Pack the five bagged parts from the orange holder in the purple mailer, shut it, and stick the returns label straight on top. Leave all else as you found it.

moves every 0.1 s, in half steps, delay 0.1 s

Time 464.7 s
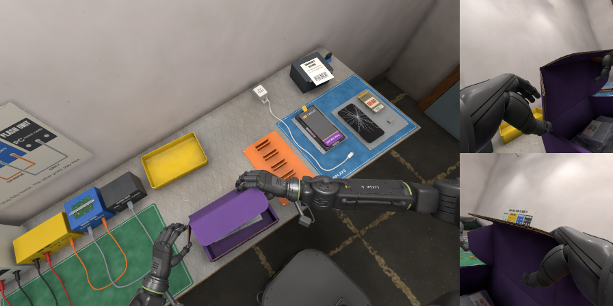C565 R493661293420558489443429541042t513511604i517564606m503568605r489569602l477570592e615648282 L451666266546560565513568428045t512491605i518434606m503433605r489433602l477431592e453625159

R525478517i500501500l500503500 L473496470494496491500t501495499
R534464523i500502500 L458490466490490481500t500501500
R541456525i500503500 L447482471485486473500
R546452525i500504500 L441478482482484470500
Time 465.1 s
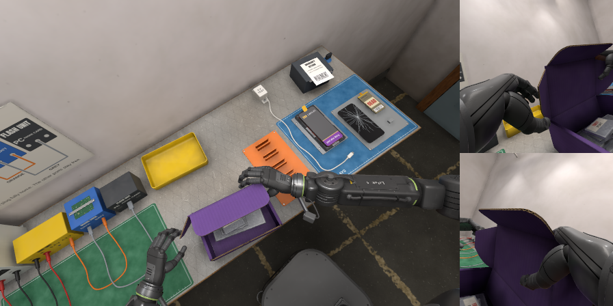C565 R496658295419558489443429541049t513508604i517566606m503572605r489571602l477574592e619645284 L447666262548560565518565426039t513485604i518434606m503433605r489433602l477431592e452622156

R556452520i501504500 L439472498481484469500
R568456515496502499500 L442470515481484469500
R583468502490506493500 L445466526481484469500
R599486487482510487500 L446466530481482471500
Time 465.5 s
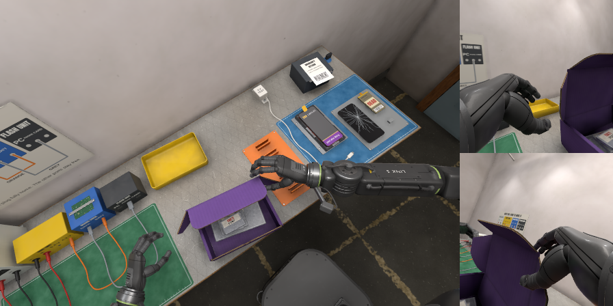C565 R506649299419558489443429542051t513507604i518571606m503572605r489571602l477574592e628638288 L436661261553557563537551422041t513487604i518434606m503433605r489433602l477431592e449617157

R592512460476514484500 L454468528483484474500
R569536430473514481500 L466474522486488480500
R535552407472516480500e525510454 L479484512492492489500
R513560395473516478500e501530452 L489492506
